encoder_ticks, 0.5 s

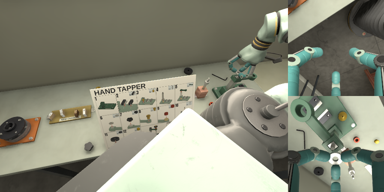R joints 98 119 -97 91 -128 108 39, 127 -709 190, 1 -1 -100, 19 98 0, 21, tips 0 -20 132, 17 9 131, -15 8 132. L joints 122 61 -109 126 -107 107 -93, 376 285 321, 0 0 -100, -51 -86 0, 59, tips 0 37 146, 32 -18 147, -33 -19 147. Torso joints 491. Base. Head -42 54. Camera 77 -51 657, 44 -39 -81, -67 -74 0
3159,3403,941,3083,590,3274,2491,21,0,-20,132,17,9,131,-15,8,132,3432,2737,809,3479,835,3268,995,59,0,37,146,32,-18,147,-33,-19,147,491,0,0,2048,1571,2662

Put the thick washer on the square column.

3165,3409,923,3063,591,3250,2478,6,0,-18,131,14,5,129,-12,6,130,3431,2738,809,3480,834,3267,996,59,0,37,146,33,-18,147,-32,-19,147,491,0,0,2048,1571,2662
